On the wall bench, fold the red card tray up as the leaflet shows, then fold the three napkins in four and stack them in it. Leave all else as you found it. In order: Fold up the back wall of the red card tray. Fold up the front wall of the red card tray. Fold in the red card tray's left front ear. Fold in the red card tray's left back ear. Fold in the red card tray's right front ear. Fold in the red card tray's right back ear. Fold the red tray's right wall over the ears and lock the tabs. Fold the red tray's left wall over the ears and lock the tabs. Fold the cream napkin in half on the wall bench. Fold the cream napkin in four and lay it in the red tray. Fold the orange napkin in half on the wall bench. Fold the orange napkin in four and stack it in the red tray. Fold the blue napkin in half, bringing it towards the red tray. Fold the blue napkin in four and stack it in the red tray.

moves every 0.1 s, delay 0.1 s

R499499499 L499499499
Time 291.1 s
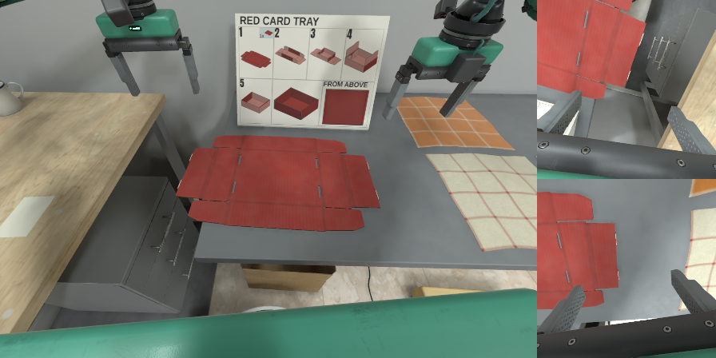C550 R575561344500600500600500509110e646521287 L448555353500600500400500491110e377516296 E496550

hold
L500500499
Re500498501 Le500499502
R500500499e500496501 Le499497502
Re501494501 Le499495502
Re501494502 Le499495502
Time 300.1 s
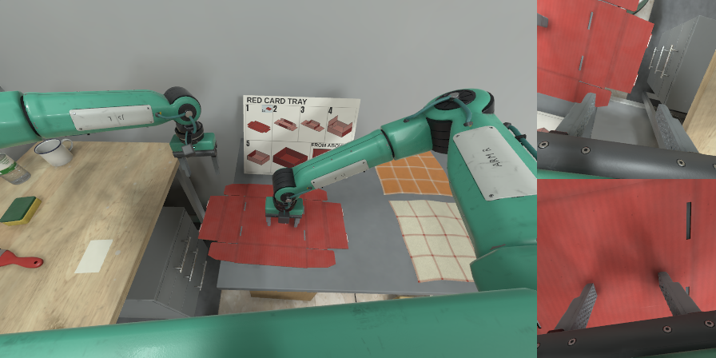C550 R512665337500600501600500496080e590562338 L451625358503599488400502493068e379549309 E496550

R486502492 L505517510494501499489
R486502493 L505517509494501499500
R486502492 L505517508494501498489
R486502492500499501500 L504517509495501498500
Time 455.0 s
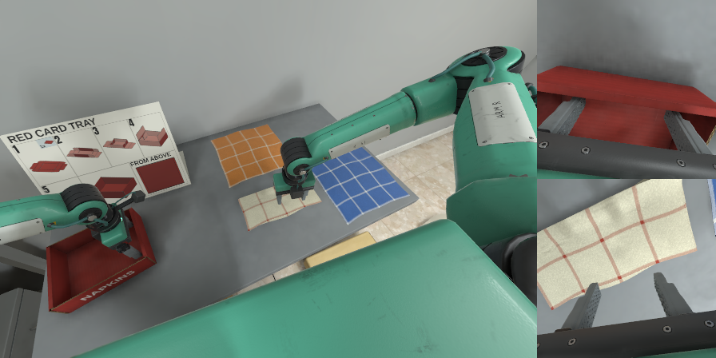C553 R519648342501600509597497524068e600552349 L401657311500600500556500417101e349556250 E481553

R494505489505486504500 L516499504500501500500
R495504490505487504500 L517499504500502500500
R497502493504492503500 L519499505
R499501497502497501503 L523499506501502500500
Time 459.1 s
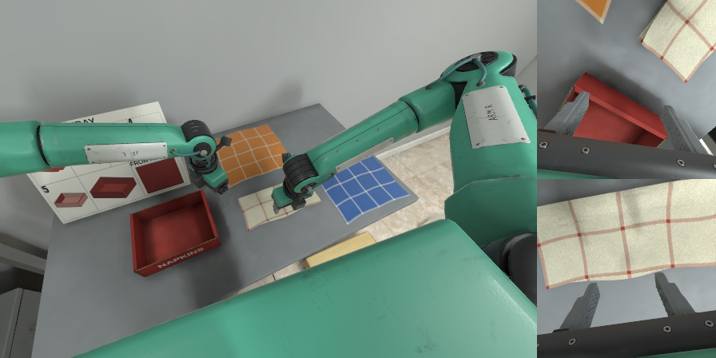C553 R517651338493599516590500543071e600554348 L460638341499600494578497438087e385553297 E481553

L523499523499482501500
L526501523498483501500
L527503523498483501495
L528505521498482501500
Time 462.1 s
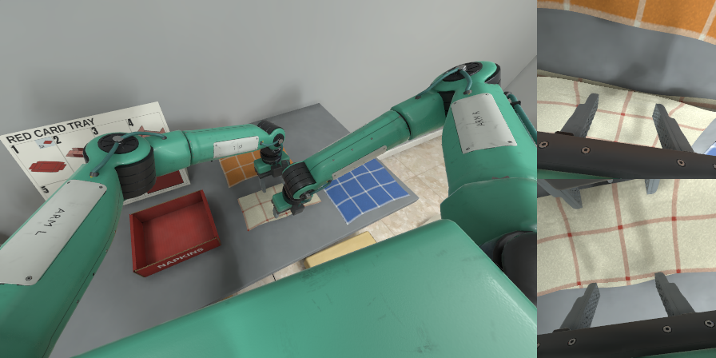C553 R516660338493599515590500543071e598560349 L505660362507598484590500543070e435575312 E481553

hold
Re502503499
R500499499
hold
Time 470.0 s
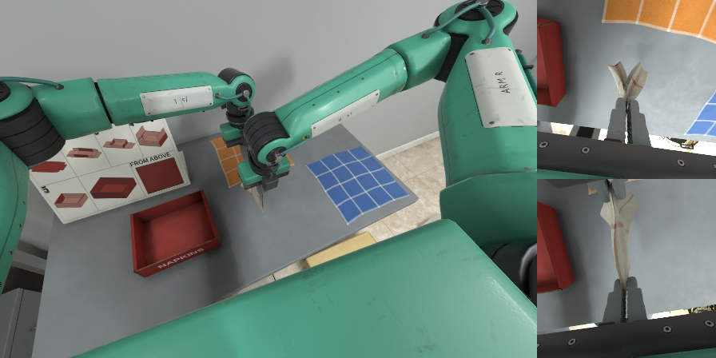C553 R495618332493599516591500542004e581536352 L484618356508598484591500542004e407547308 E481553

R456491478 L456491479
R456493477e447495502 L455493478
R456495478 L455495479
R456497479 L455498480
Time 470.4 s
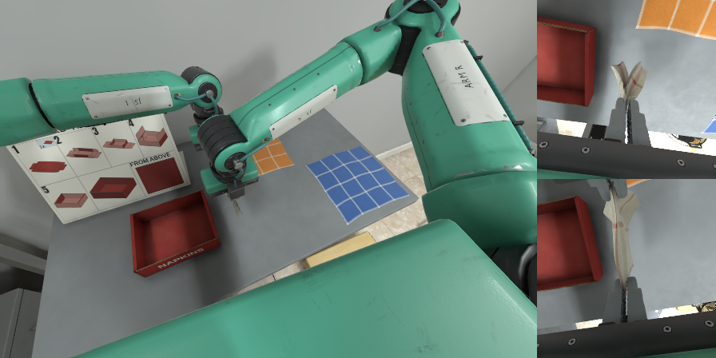C553 R475614322493598516591499542004e554533354 L464613346508598484591500542004e387543296 E481553

R458499481 L456500482
R459500483 L457501484
R460500484 L458501485e471498474
R461501484 L460501485
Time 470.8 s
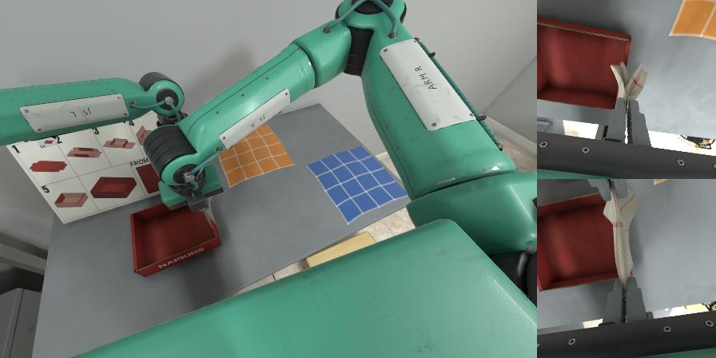C553 R460614316493598516591499542004e539534352 L449613340508598484591500542004e376543288 E481553

R464501484 L462501485
R466502484 L464502485
R468503485 L466503486
R470505486 L469506487
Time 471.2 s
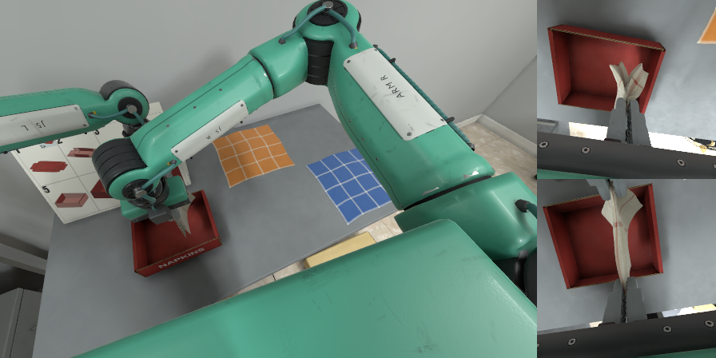C553 R444615309493598516591499542004e523536348 L433614334508598484591499542004e365543277 E481553

R474507487e473506488 L472508488
R485505491 L483506492
R496502496 L494502497501500501500
L501500501
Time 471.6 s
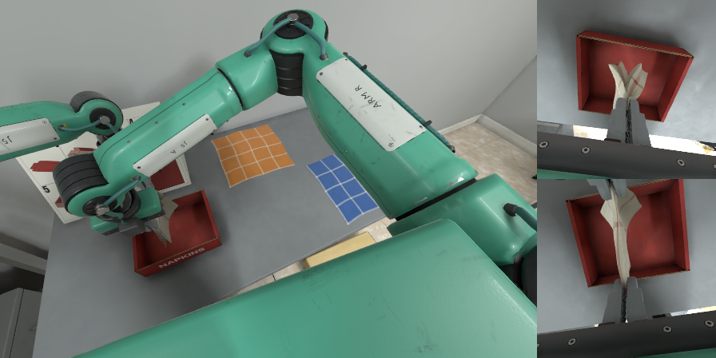C553 R433617305493598516591499542004e512538343 L422617329508598484591499542004e359545268 E481553

hold
hold
hold
hold
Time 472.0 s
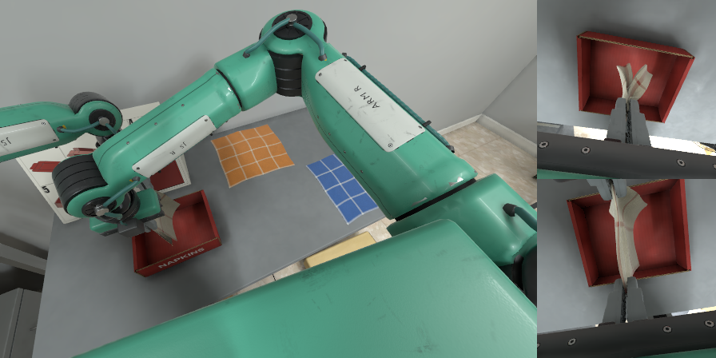C553 R433617304493598516591500542004e512538343 L422617328507598484591500542004e358544268 E481553

hold
hold
hold
hold
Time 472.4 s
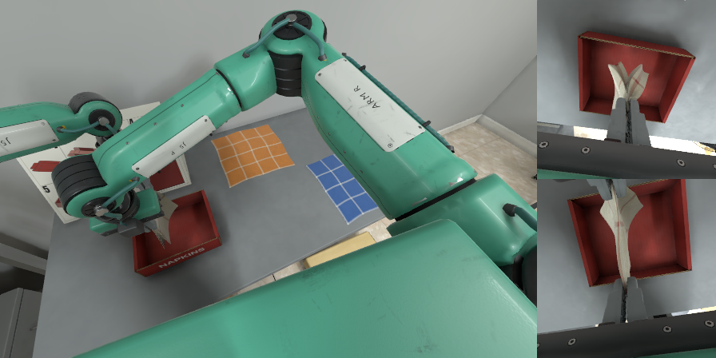C553 R433617304493598516591500542004e512538343 L422617328508598484591500542004e359544268 E481553

hold
hold
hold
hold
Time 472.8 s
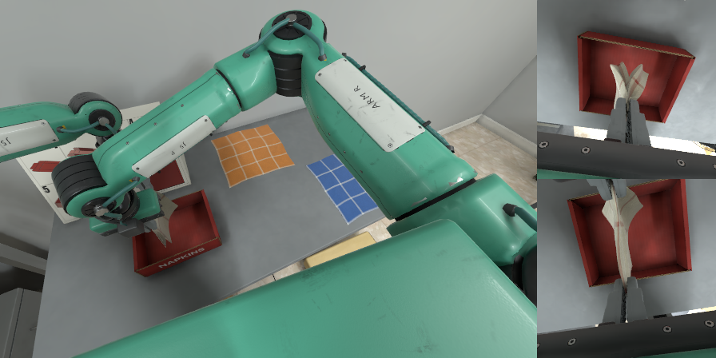C553 R433617304493598516591500542004e512538343 L422617328508598484591500542004e359545268 E481553

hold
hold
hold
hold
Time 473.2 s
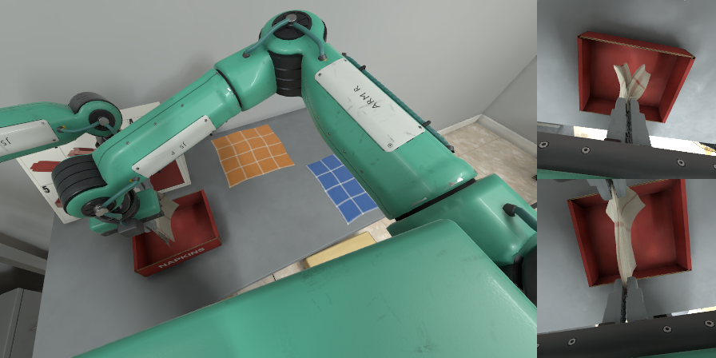C553 R433617304493598516591500542004e512538343 L422617328508598484591500542004e359545268 E481553

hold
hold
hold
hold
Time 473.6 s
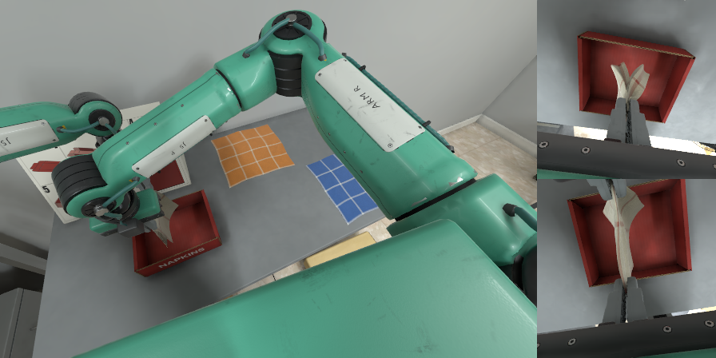C553 R433617304493598516591500542004e512538343 L422617328508598484591500542004e359545268 E481553

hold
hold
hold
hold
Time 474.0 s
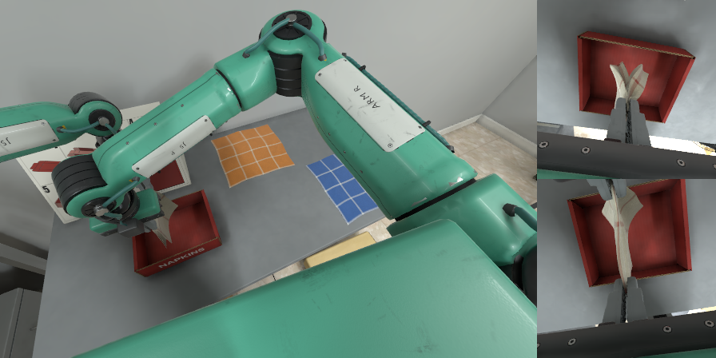C553 R433617304493598516591500542004e512538343 L422617328508598484591500542004e359545268 E481553

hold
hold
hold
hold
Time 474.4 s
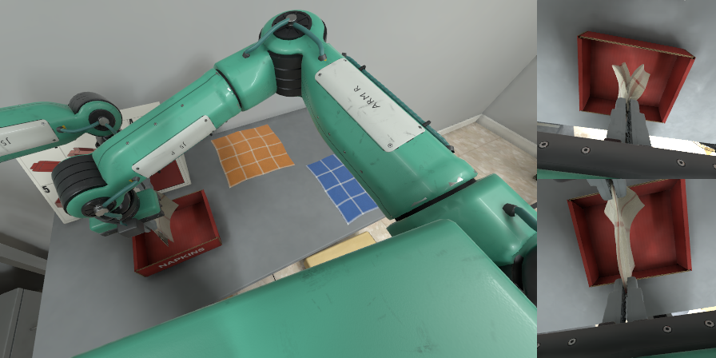C553 R433617304493598516591500542004e512538343 L422617328508598484591500542004e359545268 E481553

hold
R496505496499500502500 L495505498499500502500
R489511493498500504500 L488511495499500504500
R486516492498499504500 L484516493498499505500
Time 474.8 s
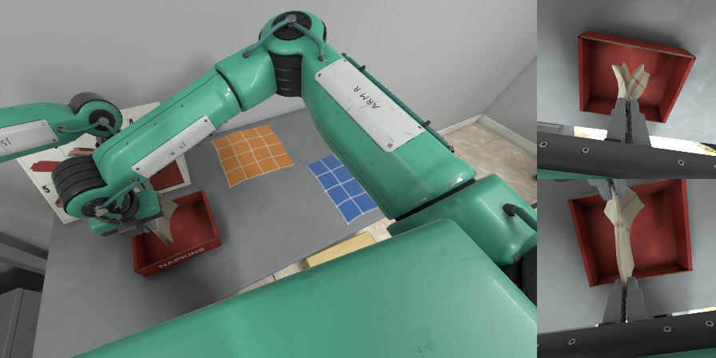C553 R431619304491598515591502542004e510540342 L420618328506598483591502542004e358545267 E481553

R486518492498499505500 L484519493498500505500
R487520492497500506500 L485520494498500506500e500504501
R488519492497500506500 L486520494498500507500e502504504
R489518493497500507500 L487518494498500507500e503504505
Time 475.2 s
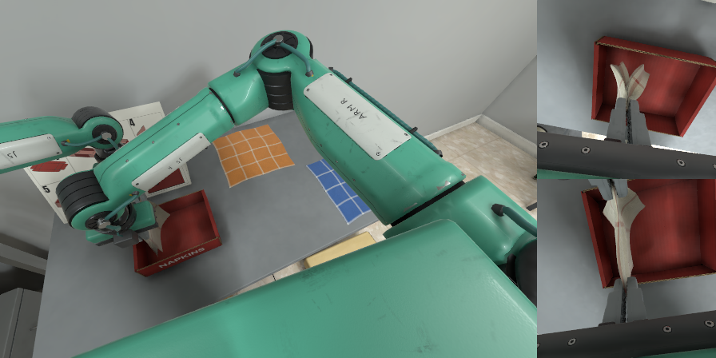C553 R424627301484598512590509542004e507547341 L414626325499598480590509543004e358547267 E481553

R489517493497500507500 L487517494498500507500
R490515494496500507500 L488515495497500507500
R492512495497500507500 L491513496497500507500
R497508497 L495508498
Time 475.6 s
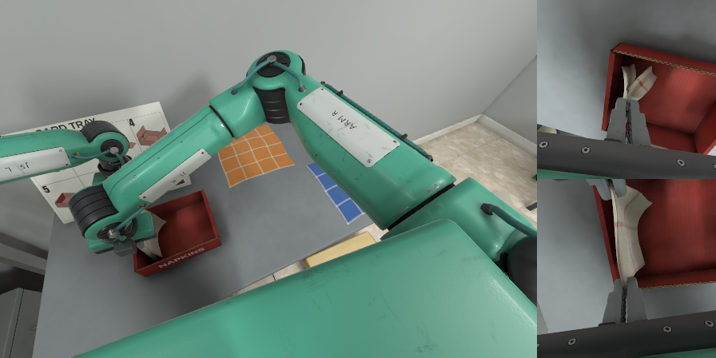C553 R419633298477597508589518542004e507552341 L409632322491597476589518542004e358548267 E481553

R501503498499499502500
hold
hold
hold
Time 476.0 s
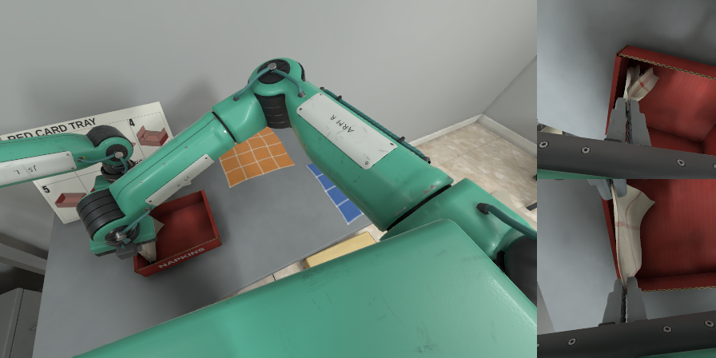C553 R418635297473596506588522542004e507555342 L407634321488596474588522542004e359549268 E481553

hold
hold
hold
hold
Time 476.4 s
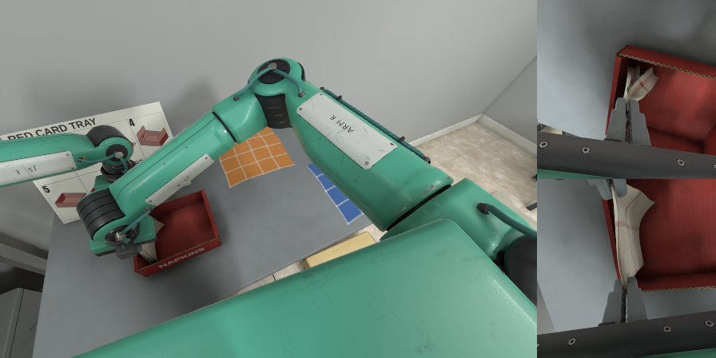C553 R418635297473596506588522542004e507555342 L407634321488596474588522542004e359549268 E481553

hold
hold
R504504500499500502500 L502504502500500502500
R505508501498500503500 L504508502499500504500
R511509503498500504500 L509510504498500505500
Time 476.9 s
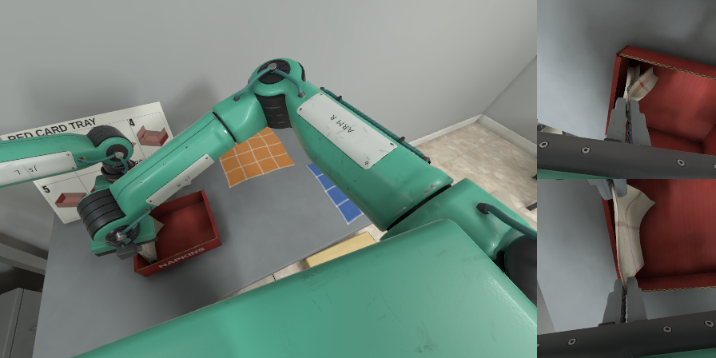C553 R418636298472596506588523541004e508555342 L407635322487596474588523542004e359549269 E481553

R516509506498500505500 L514509507498500505500
R521510508498500505500 L519510509499501505500
R524513509497499505500 L522512510499501505500
R525516509497499505500 L524516510498500506500
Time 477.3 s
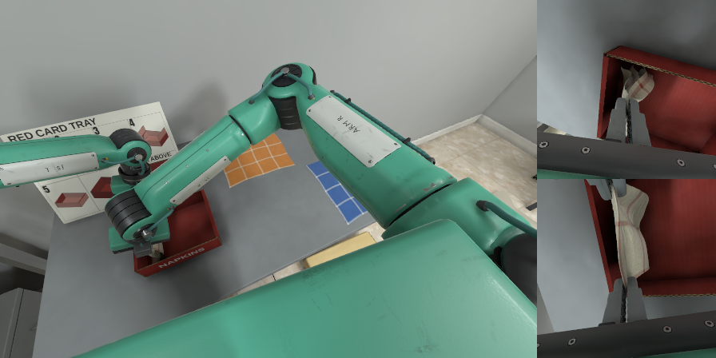C553 R424640300465594503586531540004e518560347 L413640324480594471586531540004e367552279 E481553

R526520510497500506500 L525520511497500507500
R527521511497500506500 L526522512498500506500
R527521511497500505500 L525521511499500505500
R527521510498500505500 L524520510498500505500
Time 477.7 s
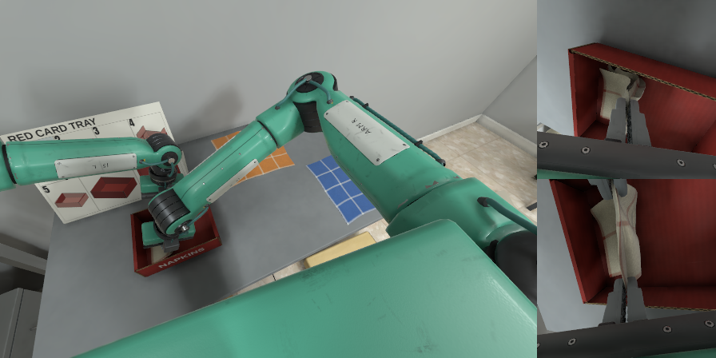C553 R433648305458591499583539539004e531567352 L423648329473591467583539539004e378558291 E481553

R525520508498500506500 L523518509498500506500
R523517508497500506500 L521516508498500506500
R522514507497500505500 L519513507499500505500
R518511506498500504500 L516510506499500504500e525508514
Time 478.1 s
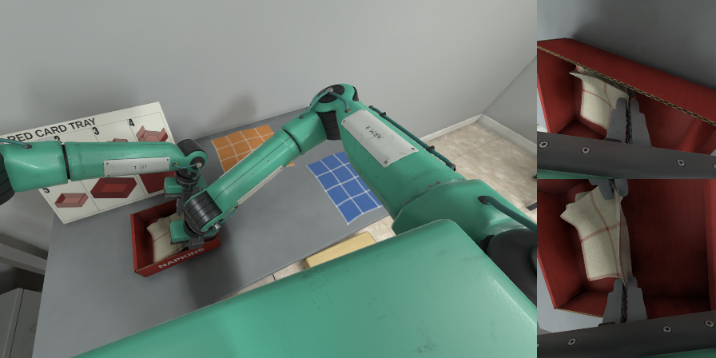C553 R441655308452587496580546537004e541573353 L430655333466587464580546538004e388563298 E481553

R514508505 L512507505
R509504502500499501500 L507503503500501501500
R504501500e504497501
R501500499500500500500e499495501 L500499499500500500500
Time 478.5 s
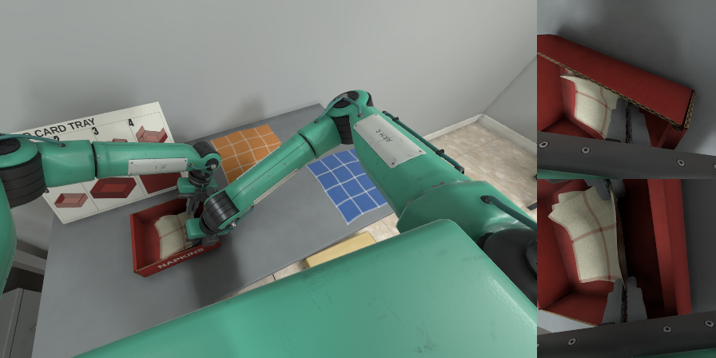C553 R446659311448585495578550537004e549577354 L435658335463585463578550537004e395565302 E481553

Re499498500
hold
hold
R501499499500500500510 L501499500500500500510
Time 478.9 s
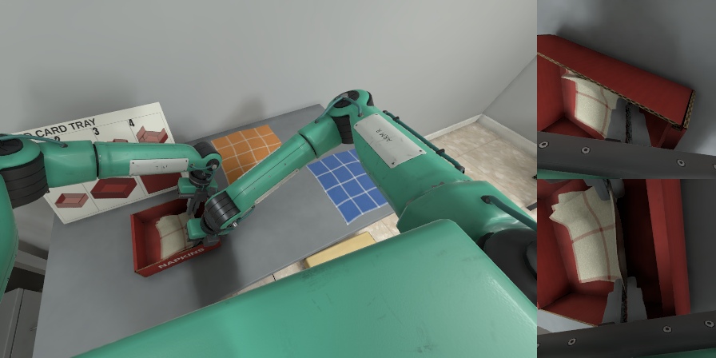C553 R447659311448585495579550537004e550577354 L435659335463585463578550537004e395565302 E481553

R501497499500500500514 L500498500500500500514
R501494499 L501495500
R503491500 L503491500
R506486502 L507485501
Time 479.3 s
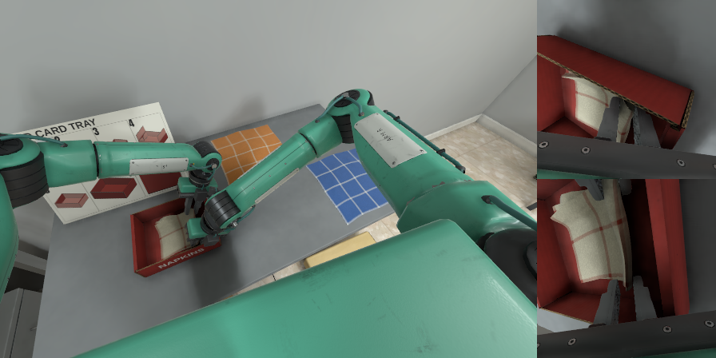C553 R447658311448585495579550537018e550575354 L436658336463585463578550537018e395564302 E481553

R509482504500500500506 L509481502501500500506
R511479504501500498500 L511478504501500498500
R511477504503500495510 L511476504502500495510
R511473504504500492500e493463503 L511473504504500492500
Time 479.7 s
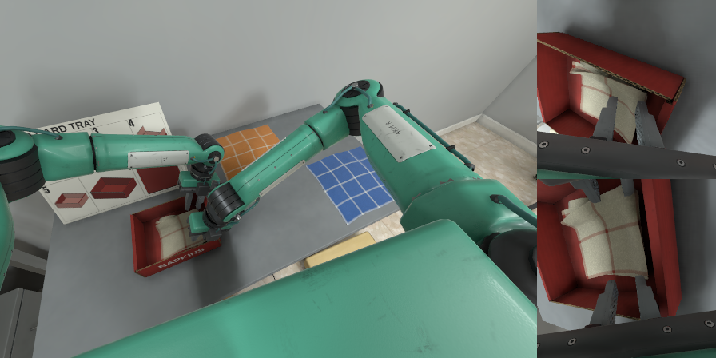C553 R451650313450586496579548537033e553567356 L439650337465586464579548537033e395560302 E481553

R510473503504500490500 L510473504505500491500
R506481501503500493500 L506481502503500493500
hold
hold
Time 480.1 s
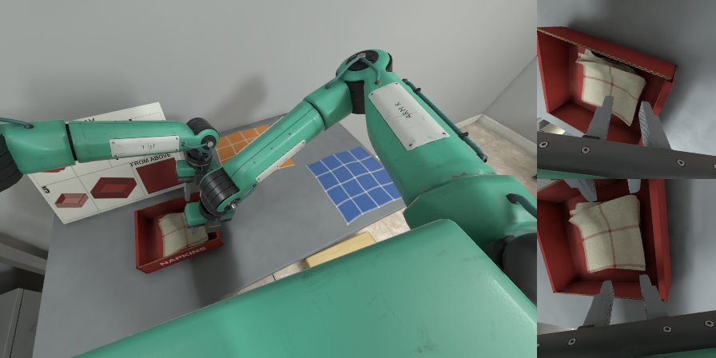C553 R454642314459591500584538539034e551556357 L443641339474591469584537539034e391556301 E481553

hold
hold
L500499499
R506498501500499500503
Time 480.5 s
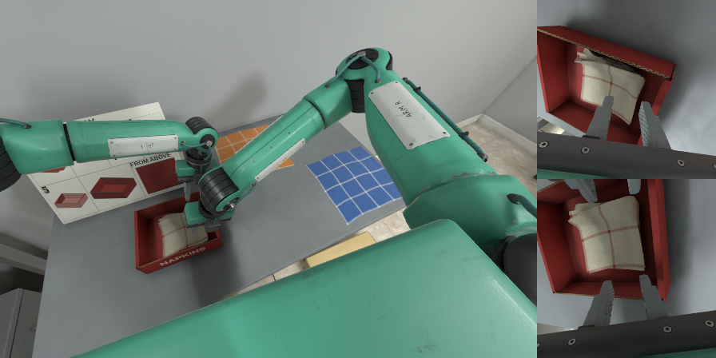C553 R454642314459591500584538539034e550556356 L443641339474591469584537539034e391556300 E481553

R515497505
R523495509
R526495509
R527495509500500500503
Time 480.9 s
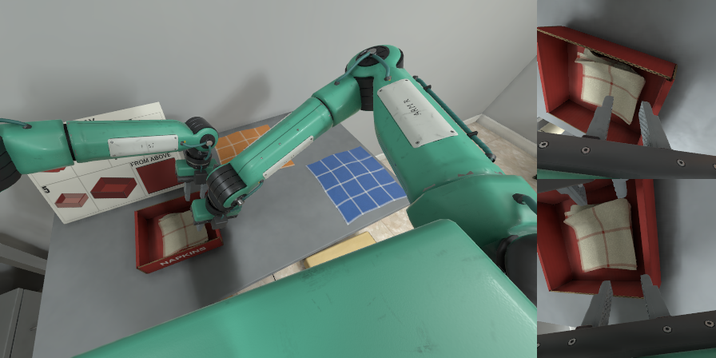C553 R461640317459591500584538540037e560554357 L443641339474591469584537539034e391556300 E481553

R526495510e528490498
R526495511
R527495513
R529495514500500499504
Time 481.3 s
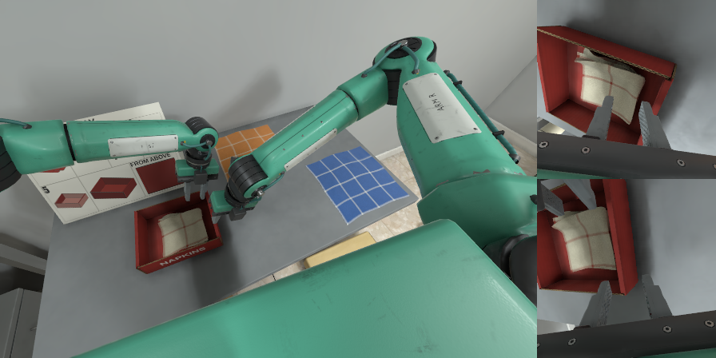C553 R470639321459591500584538540040e569551356 L443641339474591469584537539034e391556300 E481553

R530495516
R530496517
R530496520e535488490
R531496523499503500504e536488488 L502498502501503499503
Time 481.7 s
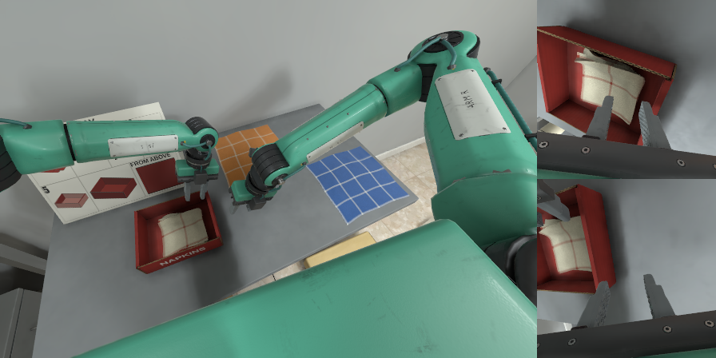C553 R484637329459591499584538540044e588546352 L443641339474591469584537539034e391556300 E481553

R531497525497509499500 L505496509502510497500
R531499527495513497500 L508495514503515495503
R531499531495515497500 L509494517504517494500
R530499533494515497503 L510494518504517494500
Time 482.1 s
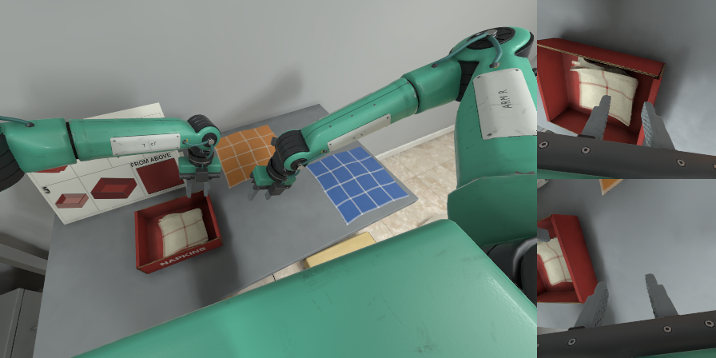C553 R495636339460592500588538529048e599545348 L445640343474593474590533529040e392556301 E481553

R528500534494515497500 L510494519503517494500
R525501536494515497500 L510494519503517494505
R523503538494515497500e508500495 L509495521504517494500
R521504539494516497504 L509495523504517494503
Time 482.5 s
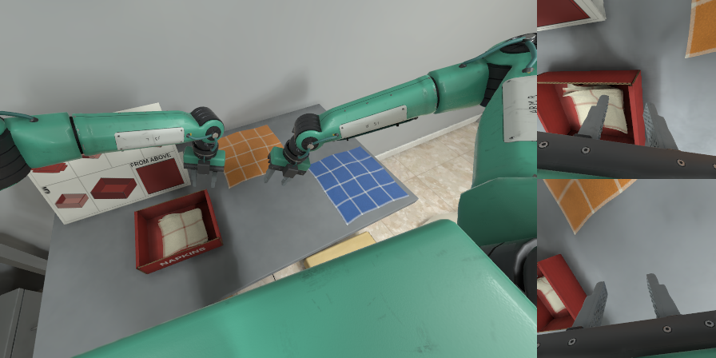C553 R508637356464593500593536502051e610545342 L449638352478596486597523504045e395555303 E481553

R517504539495516497500 L510496525504517494500
R514505539495515497500 L510498527504516494503
R511506539494515497500 L509500528503517494500
R508507538494515498504 L507502528503517494503
